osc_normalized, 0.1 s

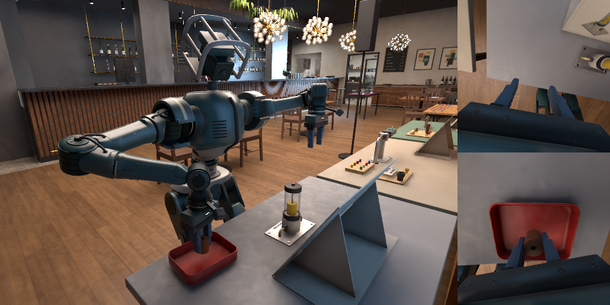R 314 -314 54, 1 0 -100, 15 -99 0, 32. L 343 273 242, 1 0 -100, -2 -100 0, 60. Base. Camera 812 -697 512, -68 68 -29, 71 70 -2

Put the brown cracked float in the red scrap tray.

[0.001, 0.003, -0.050, 0.000, 0.000, 0.000, 0.51, 0.000, 0.000, 0.000, 0.000, 0.000, 0.000, -0.09, 0.000, 0.000, 0.000]
